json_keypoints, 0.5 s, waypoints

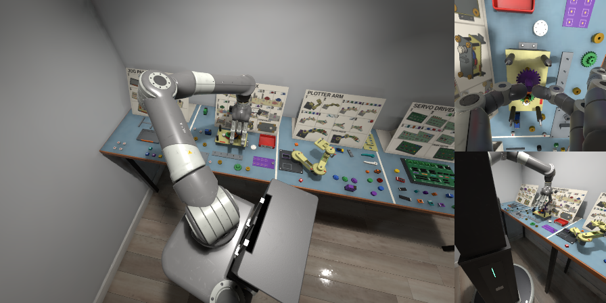R 193 -532 130, -2 5 -100, -25 97 5, 6, tips 0 -17 158, 30 105 172, 0 13 160, -30 106 171. Base. Head -64 56. Camera -29 93 874, 25 -50 -83, -90 -44 0
{"arm": {"points": [195.4, -538.1, 249.4, 196.7, -544.8, 128.8, 190.0, -519.5, 130.2], "thumb": [0.0, -17.0, 158.4], "index": [30.3, 104.6, 172.5], "middle": [0.0, 12.5, 160.5], "ring": [-30.3, 105.8, 170.9]}, "base": [0.0, 0.0, 0.000], "head": [-1.117, 0.976]}

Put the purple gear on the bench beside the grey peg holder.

{"arm": {"points": [195.3, -525.5, 255.7, 196.0, -529.1, 135.4, 189.9, -510.0, 136.4], "thumb": [0.0, -13.4, 156.1], "index": [30.3, 108.0, 170.3], "middle": [0.0, 6.0, 157.2], "ring": [-30.3, 99.5, 174.9]}, "base": [0.1, -0.1, 0.000]}
